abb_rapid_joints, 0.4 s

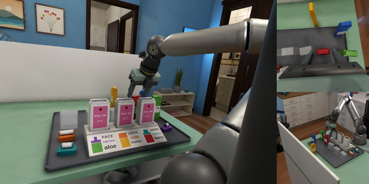R joints -68 -46 -64 126 -59 57 -142, 429 -169 126, 49 -9 -87, -18 -98 0, 62. Torso joints 318. Base. Camera -59 220 277, 76 -61 -22, -61 -79 9
MoveAbsJ [-68.2,-46.1,-63.6,125.9,-58.7,56.5,-142.2], vmax, fine, tool0;
g_MoveTo 61.9;
Set_torso [317.8];
Set_base [0.0,0.0,0.0];

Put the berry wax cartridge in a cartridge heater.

MoveAbsJ [-68.2,-45.9,-64.8,127.1,-59.7,55.0,-141.5], vmax, fine, tool0;
Set_base [-0.1,-0.1,0.0];
